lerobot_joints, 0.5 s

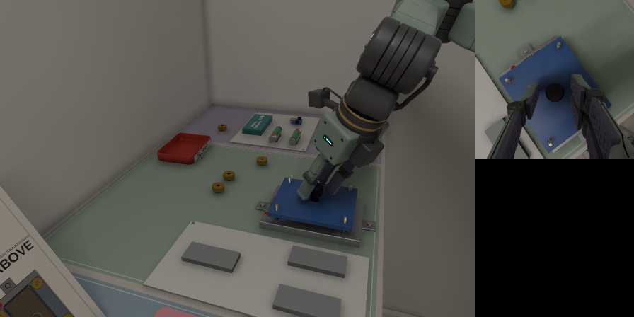R joints 51 103 -85 125 -98 99 118, 678 10 888, 29 -30 -91, -72 -70 0, 41. Torso joints 618. Camera 709 532 1204, 17 -87 -46, -98 -18 -3
{"j1.pos": 51.3, "j2.pos": 103.3, "j3.pos": -84.5, "j4.pos": 124.6, "j5.pos": -97.7, "j6.pos": 99.2, "j7.pos": 118.3, "grip.pos": 34, "t1.pos": 617.7}

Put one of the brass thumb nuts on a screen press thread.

{"j1.pos": 53.3, "j2.pos": 102.9, "j3.pos": -82.5, "j4.pos": 114.9, "j5.pos": -99.0, "j6.pos": 93.7, "j7.pos": 94.7, "grip.pos": 35, "t1.pos": 617.7}
